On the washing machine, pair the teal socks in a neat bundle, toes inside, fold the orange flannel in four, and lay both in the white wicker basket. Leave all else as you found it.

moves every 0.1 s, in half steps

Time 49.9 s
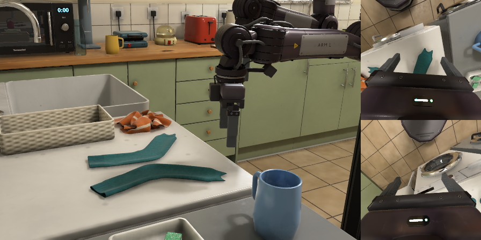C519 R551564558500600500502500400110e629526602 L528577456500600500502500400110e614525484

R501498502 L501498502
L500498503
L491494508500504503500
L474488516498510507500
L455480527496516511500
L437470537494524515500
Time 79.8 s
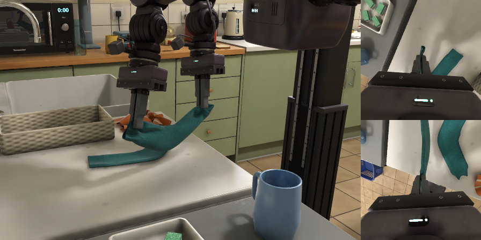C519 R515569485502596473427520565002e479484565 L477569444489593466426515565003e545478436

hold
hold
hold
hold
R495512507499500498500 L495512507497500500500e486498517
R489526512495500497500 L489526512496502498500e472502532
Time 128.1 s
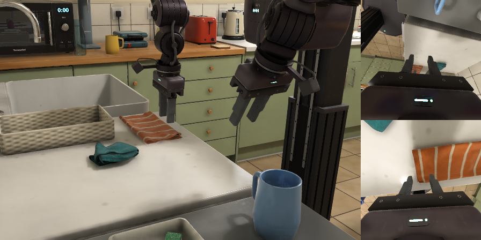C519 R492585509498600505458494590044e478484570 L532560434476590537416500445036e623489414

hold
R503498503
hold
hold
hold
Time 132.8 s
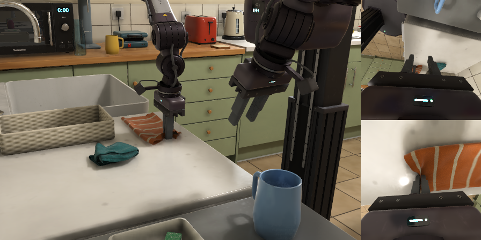C519 R492600509497600505456495589003e478493568 L532560434476590537416500445036e622489414

R500502503499500498500
R500502503499500498505
hold
hold
hold
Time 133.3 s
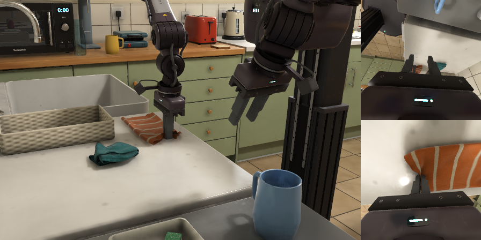C519 R492600509497600504455495589003e478493568 L532560434476590537416500445036e622489414

hold
hold
R498484507
R496464514
R489440525495502497500
R486426536491504495500
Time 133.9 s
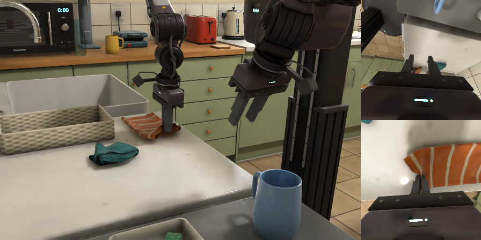C519 R491592512498600502456497590003e476489574 L531560434476590537416500445036e622489414

R480426551485504492500e493458600
R475436557479504491500
R470450564475504489500
R468466571473504486500
R467488572470504486500
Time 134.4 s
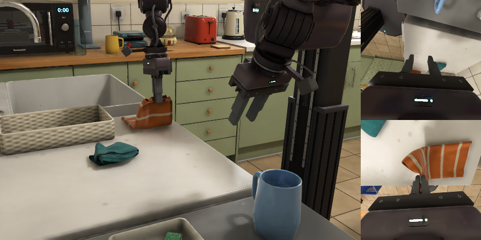C519 R485578526506599485460516590003e479483609 L532560434476590537416500445036e622489414

R465508574468506487500
R468526571470506486500 L501498502
R469538565471504488500
R472544557473504489500
R477546551474504491500
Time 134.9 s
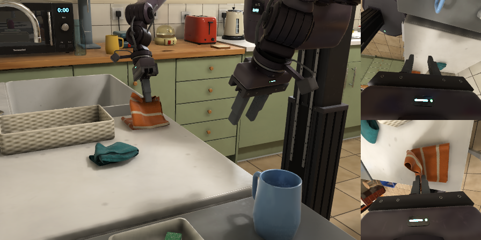C519 R475584546517588456468548582003e495490637 L532560434476590537416500445036e622489414

R484548540477502491500
R489546530481502493500
R491536518485502494500
R496524508489502496519
R501512504
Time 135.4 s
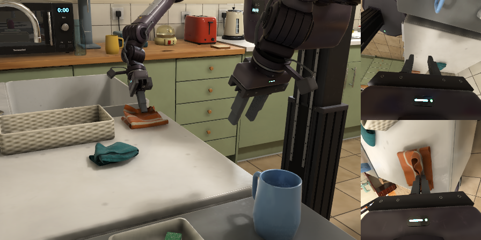C519 R472595553521578441473563573003e498495640 L531560434476590537416500445036e622488414

hold
hold
hold
hold
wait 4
R503498497
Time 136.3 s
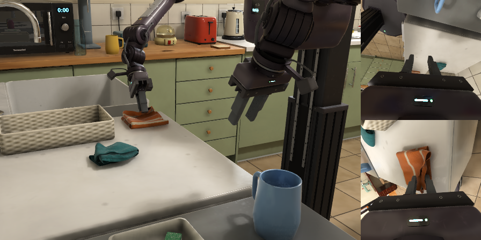C519 R472596553521578441473563573022e498495640 L531560434476590537416500445036e622488414

hold
hold
hold
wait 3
R496494514
R489484525
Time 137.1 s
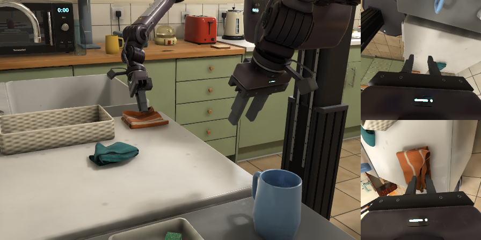C519 R471595554521578441473563573022e498495640 L531560434476590537416500445036e622489414

R486460530
R489442525505500503525
R500448494525498518500e500476503
R512464461545496532540
R516480442557494541540
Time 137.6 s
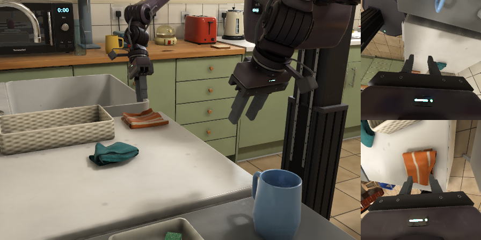C519 R471583553508592461464539584050e499490642 L532560435476590536416500445036e622489414

R518494438560494541540
R513496447548496533527
R512498464535498523500
R507498486519498513500
R504498499
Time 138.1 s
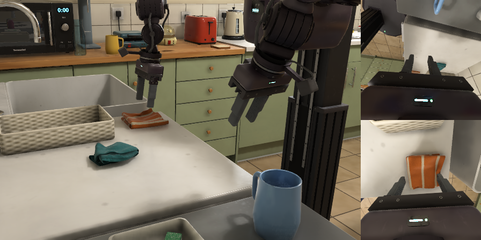C519 R473583542487599494456500590085e481485615 L531560434476590537416500445036e622489414

hold
hold
hold
hold
hold
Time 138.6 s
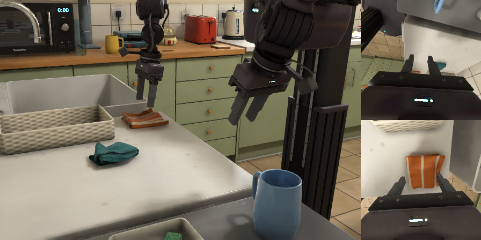C519 R473583542487599494456500590085e481485614 L531560434476590537416500445036e622489414

R501500502
hold
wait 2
R498512507500500500494
R496526514
R495540519500502500500
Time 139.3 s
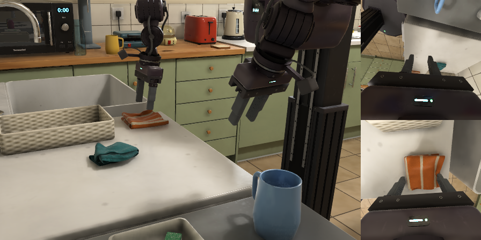C519 R473585543487599494456500590085e481486615 L532560434476590537416500445036e622489414

R494550518
R497550513500500500495
R500542506
R500530503
R501520502
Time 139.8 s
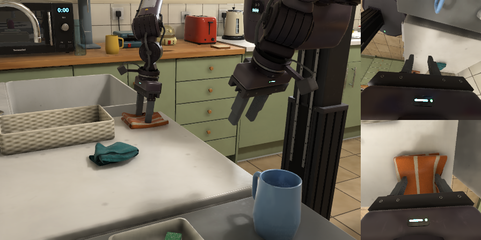C519 R471597546488599494457500590074e481492614 L531560434476590537416500445036e622489414

R503512503
hold
R503504503499500498494
hold
hold
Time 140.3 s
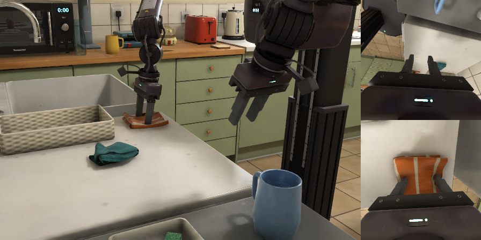C519 R471599546487599494457500590074e480492614 L532560434476590537416500445036e622488414

hold
hold
R503504500497500500494
hold
R504504502499500498494
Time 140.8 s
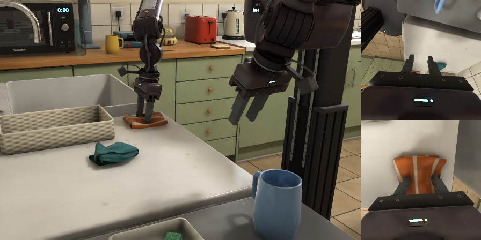C519 R471599546487599494457500590062e481492614 L532560434476590537416500445036e622489414

hold
R503504500499500498494
hold
R503504503497500500494
hold
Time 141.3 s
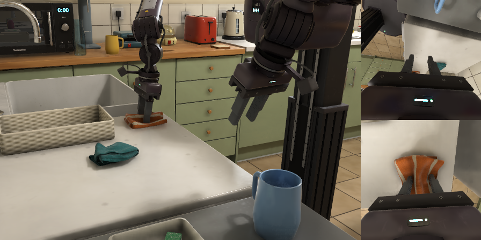C519 R471599546487599494457500590045e481492614 L532560434476590537416500445036e622489414

R503504503499500498494
hold
R503504500500500500494
hold
R503504500499500498494
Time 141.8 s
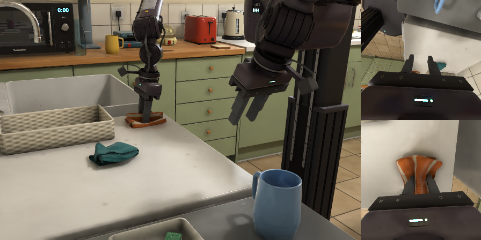C519 R471599546487599495457499590033e480492614 L532560434476590537416500445036e622489414

hold
R503504503497500500494
hold
R503504503500500500494
hold
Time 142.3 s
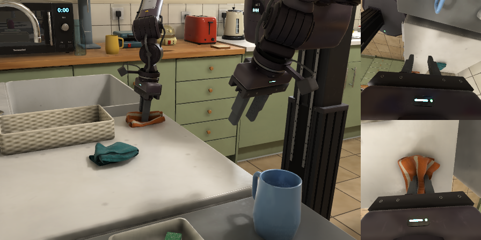C519 R471599546487599494457500590016e481492614 L532560434476590537416500445036e622489414

R503504500499500498494
hold
R503504503500500500497
hold
R503504503500500500497
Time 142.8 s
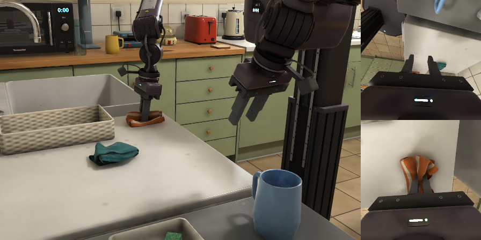C519 R471599545487599494457500590009e481492614 L532560434476590537416500445036e622489414

hold
hold
R501496504
R501480504
R503454503500500500497
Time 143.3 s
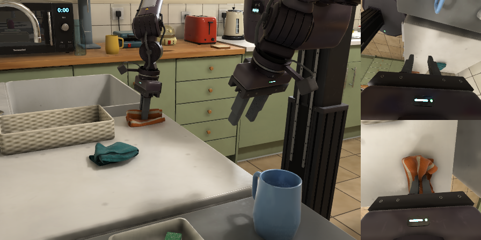C519 R471596546487599494457500590006e481492615 L531560434476590537416500445036e622489414

R501428502
R501412502e507462515
R501410502e507456512
R501422502
R501444502
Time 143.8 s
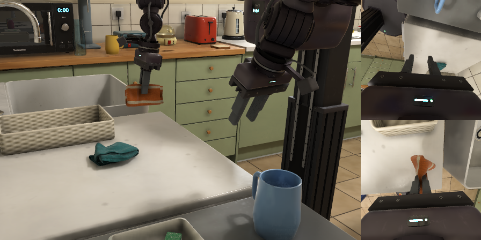C519 R472574546487599494457500590006e483482619 L532560434476590537416500445036e622489414

R501466502
hold
hold
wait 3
R501498504
hold
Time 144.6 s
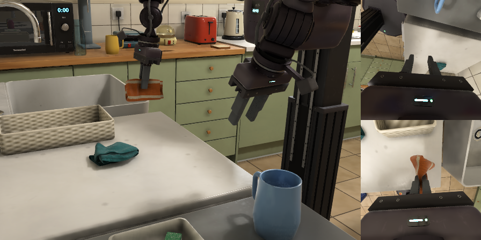C519 R472571546487599494457500590006e484481620 L532560434476590537416500445036e622489414

hold
hold
hold
R483500489
R461498475
R438498458
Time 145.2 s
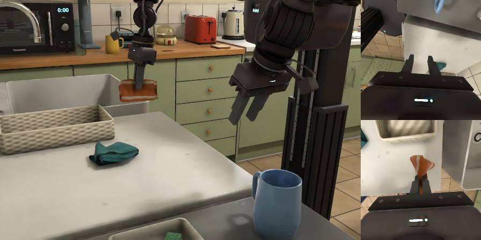C519 R467571543487599494457500590006e482480617 L532560434476590537416500445036e622489414

R422500445
R413500440e478492427
R411498441
R413496443498502501500
R414498441
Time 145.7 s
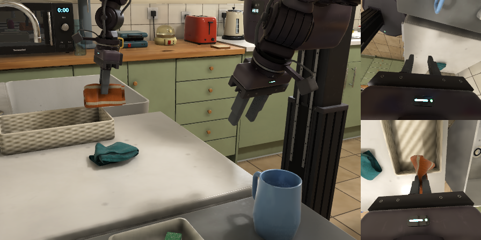C519 R444571527488599494457500590006e477480597 L531560434476590537416500445036e622489414

R418510446
R426528452
R456562472
R485588492
R500594506
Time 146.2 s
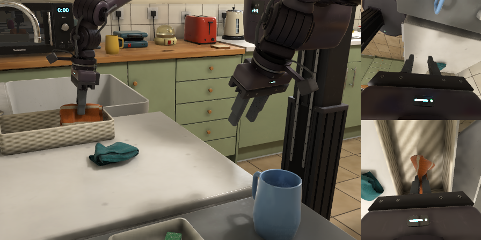C519 R428587516488599494458500591006e476488578 L531560434476590537416500445036e622489414

R502580506
R503556503
R503534503500500500540
R503516503500500500540
R503506503500500500540
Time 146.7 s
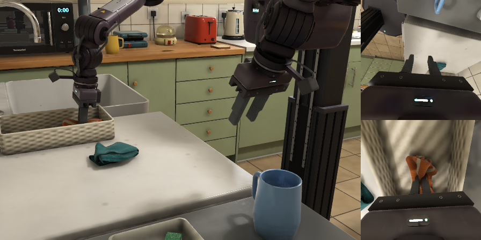C519 R428597516488599494458500591006e477496575 L532560434476590537416500445036e622489414

R501506504500500500540
R501504504500500500540
R501504507500500500540
R502504509500500500540
hold
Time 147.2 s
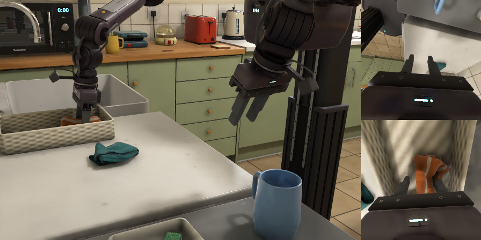C519 R428597516487599494457500591068e477496575 L532560434476590537416500445036e622489414

hold
hold
hold
hold
R501488504
R501468504
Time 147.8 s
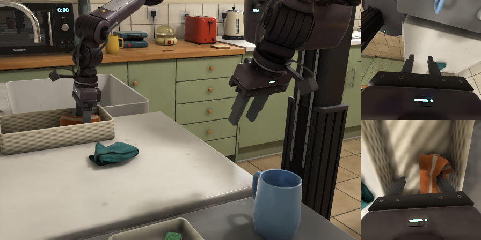C519 R428596516487599494458500591084e476496575 L531560434476590537416500445036e622489414

R501442504
R504424502498500501503e498454510 Le494498500
R515420487
R527430470498498501508
R542460447498496504500
